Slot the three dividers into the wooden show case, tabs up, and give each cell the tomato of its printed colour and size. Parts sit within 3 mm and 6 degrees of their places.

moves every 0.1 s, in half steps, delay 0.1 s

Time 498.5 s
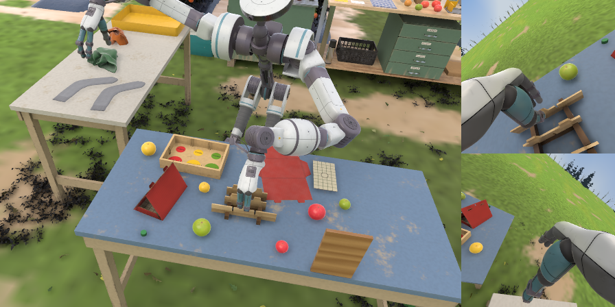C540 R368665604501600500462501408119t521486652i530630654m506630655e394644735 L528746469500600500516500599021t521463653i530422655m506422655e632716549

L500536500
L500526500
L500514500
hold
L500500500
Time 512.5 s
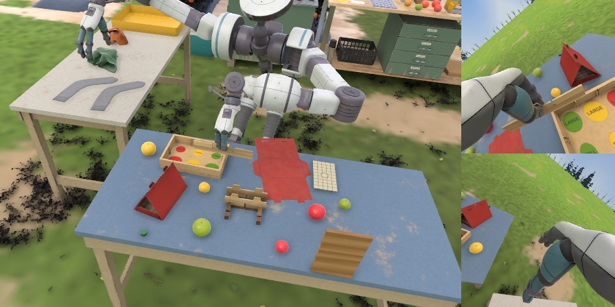C540 R368665604501600501462501408119t521486652i530630654m506630655e394644735 L503726530501600497517503599000t521453653i530434655m506432654e624678542

L414496564500502498500e399492488
L414502562500502498500e394494493
L414510560e396504497
L427532552500502500500e411516501
L450556534e439528503
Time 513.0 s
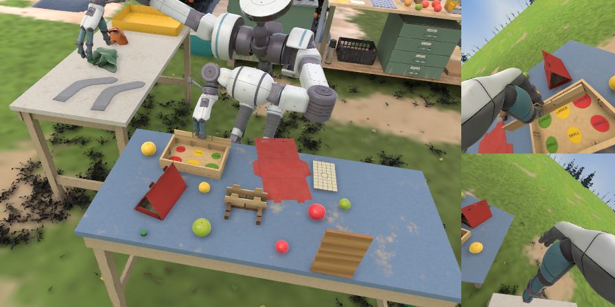C540 R368665604501600501462501408119t521486652i530630654m506630655e394644735 L479728548502600496518503598000t521453653i530434655m506432654e592679540

L474564519e468532502
L491554507
L500532502
L502514500
hold
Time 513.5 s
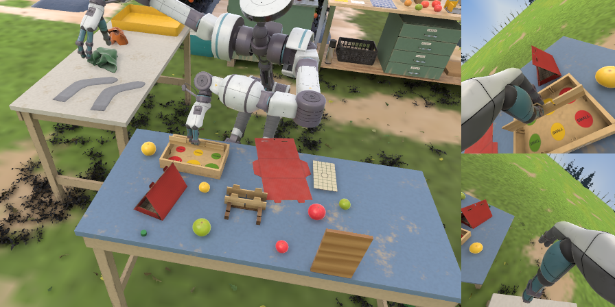C540 R368665604501600500462501408119t521486652i530630654m506630655e394644735 L475740551502600496519503598000t521453653i530434655m506432654e587685540

hold
hold
Lt503486496i499508497m500505497
L500500500498500500500
hold
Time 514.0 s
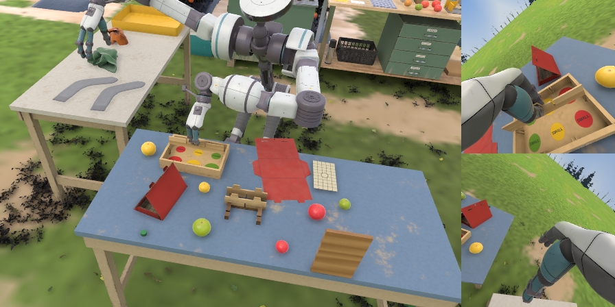C540 R368665604501600500462501408119t521486652i530630654m506630655e394644735 L475740550502600496519503598000t522453653i530434655m506433654e588685540

Lm500504498
Lt502486495
Li500507498
hold
hold
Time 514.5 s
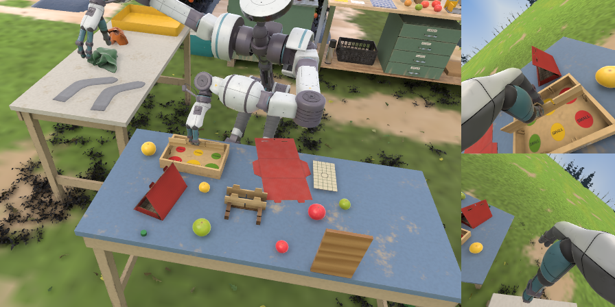C540 R368665604501600500462501408119t521486652i530630654m506630655e394644735 L475740551502600495519504598000t522452653i530433655m506432654e587685540

hold
L500496498496502502500
L501494494492502503500
L500498496
L500504498
L500510500
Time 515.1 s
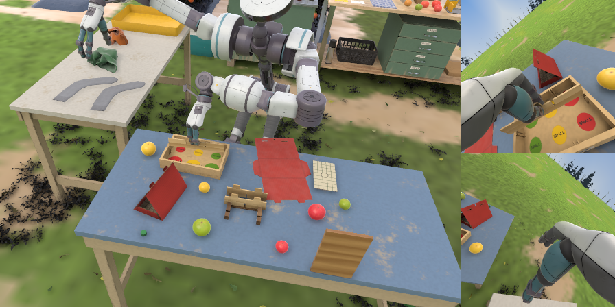C540 R368665604501600500462501408119t521486652i530630654m506630655e394644735 L475739550500600492519508598000t522452653i530433656m506432654e588684540

L498514500
L498514502
L498512502
L498510500
L498512500
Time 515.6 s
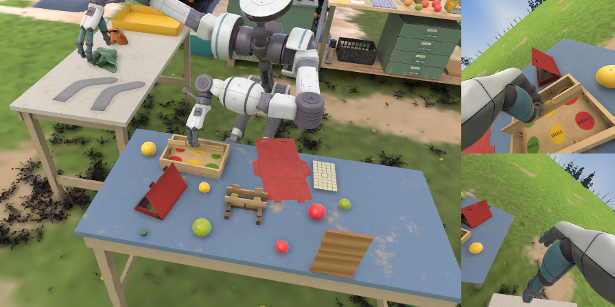C540 R368665604501600500462501408119t521486652i530630654m506630655e394644735 L475742550500600492520508598000t522452653i530433656m506432654e587686540

L500514500500500502500
L502516500e508504499
L502510498500500502500
hold
hold
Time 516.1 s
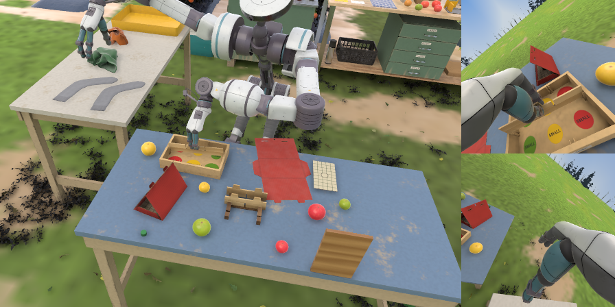C540 R368665604501600500462501408119t521486652i530630654m506630655e394644735 L475745550499600492520508598000t522452653i530433656m506432654e588688540

hold
L500500500
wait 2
L500492500500500502500
L500482500498500504500
L502476500495500505500
